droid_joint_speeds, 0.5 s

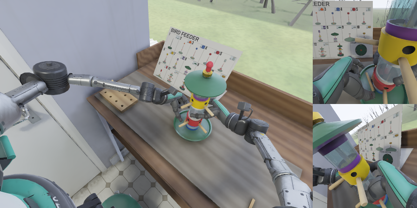R joints 93 21 -128 51 23 53 144, 581 -2 1074, -45 80 -40, 87 49 0, 43, tips 16 16 124, 23 72 125, 7 76 124, -10 43 56, -22 41 51. L joints 75 40 -90 93 42 -39 98, 593 44 1010, 13 -57 -81, -98 -22 0, 52, tips 15 -1 125, 15 -92 126, 7 -44 75, -10 -40 66, -21 -39 60. Torso joints 366. Base. Camera 200 -159 1538, 48 47 -74, 69 -73 -1

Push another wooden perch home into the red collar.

[0.00, 0.00, 0.00, 0.00, 0.00, 0.00, 0.00, 0.71, 0.000, 0.000, 0.000, 0.000, 0.000, 0.000, 0.000, 0.000, 0.000, 0.000, 0.000, 0.000, 0.000, 0.000, 0.000, -0.04, -0.06, 0.00, -0.06, -0.05, 0.01, 0.02, 0.46, 0.000, 0.000, 0.000, 0.000, 0.000, 0.000, 0.000, 0.000, 0.000, 0.000, 0.000, 0.000, 0.000, 0.000, 0.000, 0.000, 0.000, 0.000, 0.000]
